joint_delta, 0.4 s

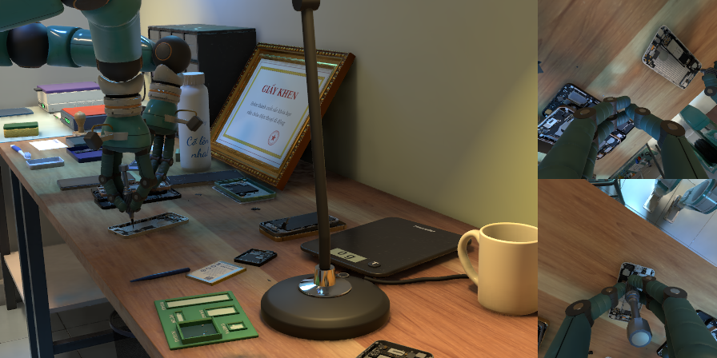R joints 128 52 -107 105 101 -63 -49, 487 -90 58, 1 0 -100, -55 84 0, 3, tips 0 -10 145, 12 9 146, -12 13 145. L joints 107 35 -73 60 -77 93 -91, 562 49 56, -29 -12 -95, -70 -65 29, 0, tips 0 6 145, 12 -4 146, -12 -3 146. Torso joints 382. Base. Camera 172 -1256 391, 43 87 -25, 90 -45 -2

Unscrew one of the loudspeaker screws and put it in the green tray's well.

R496498499496498502500497t500514493i500494498m500483493 L500500500500500500500500t500498499i500502499m500502500 B500500500
